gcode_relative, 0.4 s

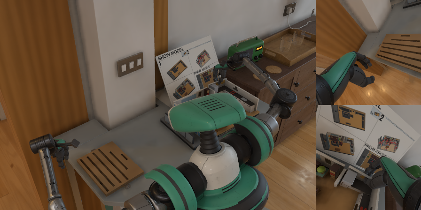R 570 -564 108, 2 10 -99, 100 -10 1, 3, tips 15 35 124, 24 53 126, 6 54 125, -10 43 56, -22 42 51. L 522 379 145, 0 -1 -100, -82 57 0, 32, tips 15 -23 125, 24 -70 126, 7 -70 125, -10 -40 66, -21 -39 60. Base. Camera -406 644 1070, 63 -50 -59, -63 -78 -1

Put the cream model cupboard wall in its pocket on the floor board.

T1 G91 G1 X0.5 Y6.1 Z-5.9 A-4.2 B0.3 C0.1 S0.0
